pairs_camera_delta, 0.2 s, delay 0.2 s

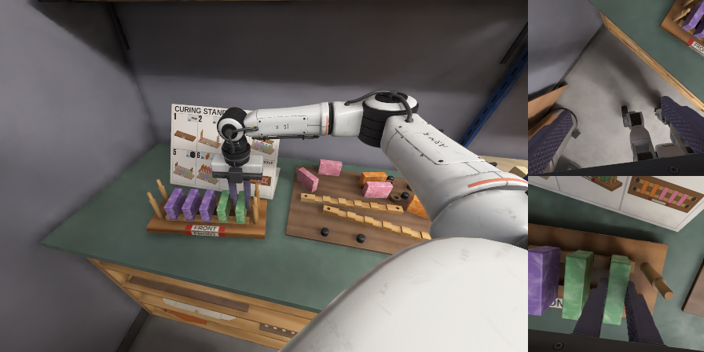R -68 84 611, 0 77 64, 100 4 -4, 24. L -415 21 175, 0 77 64, 81 -38 45, 128. Base. Head -36 40. Camera 533, 0 -77 -64

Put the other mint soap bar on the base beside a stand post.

R: position x=+0 y=+1 z=+1 rotation rx=+0.0 ry=+0.3 rz=-0.4 grip=+12 | L: position x=+0 y=+0 z=+0 | base forward=+0 left=+0 turn_left=+0.0
